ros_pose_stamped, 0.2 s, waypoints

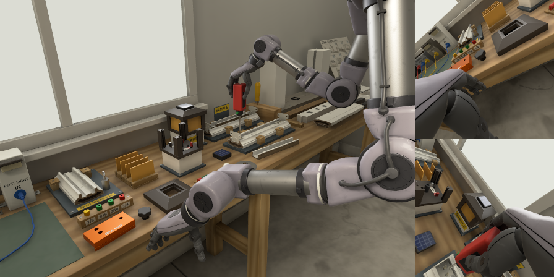R 506 -265 975, 5 -6 -100, 98 18 4, 34, tips 29 23 124, 23 74 126, 5 70 125, -12 65 120, -32 67 110. L 356 356 745, 0 0 -100, -100 0 0, 96, tips 15 12 123, 26 -105 124, 5 -106 125, -16 -106 122, -40 -102 103. Base. Camera -19 795 1264, 50 -78 -37, -85 -53 -4
right_pose: {position: {x: 0.5063, y: -0.2655, z: 0.9746}, orientation: {x: 0.642, y: 0.766, z: -0.008, w: 0.037}}
right_gripper: {position: 0.0341}
right_thumb: {thumb_x: 0.0287, thumb_y: 0.0230, thumb_z: 0.1238}
right_index: {index_x: 0.0229, index_y: 0.0737, index_z: 0.1258}
right_middle: {middle_x: 0.0050, middle_y: 0.0705, middle_z: 0.1248}
right_ring: {ring_x: -0.0124, ring_y: 0.0646, ring_z: 0.1204}
right_little: {little_x: -0.0322, little_y: 0.0670, little_z: 0.1098}
left_pose: {position: {x: 0.3559, y: 0.3559, z: 0.7452}, orientation: {x: -0.707, y: 0.707, z: 0.001, w: 0.000}}
left_gripper: {position: 0.0960}
left_thumb: {thumb_x: 0.0150, thumb_y: 0.0120, thumb_z: 0.1231}
left_index: {index_x: 0.0259, index_y: -0.1054, index_z: 0.1244}
left_middle: {middle_x: 0.0050, middle_y: -0.1062, middle_z: 0.1253}
left_ring: {ring_x: -0.0161, ring_y: -0.1063, ring_z: 0.1217}
left_little: {little_x: -0.0397, little_y: -0.1020, little_z: 0.1032}
base: {forward: 0.0000, left: 0.0000, turn_left: 0.000}

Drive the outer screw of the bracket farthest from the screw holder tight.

right_pose: {position: {x: 0.5088, y: -0.2607, z: 0.9787}, orientation: {x: 0.696, y: 0.716, z: -0.016, w: 0.039}}
right_gripper: {position: 0.0189}
right_thumb: {thumb_x: 0.0266, thumb_y: 0.0514, thumb_z: 0.1145}
right_index: {index_x: 0.0209, index_y: 0.0525, index_z: 0.1198}
right_middle: {middle_x: 0.0040, middle_y: 0.0638, middle_z: 0.1224}
right_ring: {ring_x: -0.0124, ring_y: 0.0634, ring_z: 0.1201}
right_little: {little_x: -0.0319, little_y: 0.0669, little_z: 0.1098}
left_pose: {position: {x: 0.3563, y: 0.3552, z: 0.7451}, orientation: {x: -0.707, y: 0.707, z: 0.000, w: 0.000}}
base: {forward: 0.0000, left: -0.0001, turn_left: 0.000}
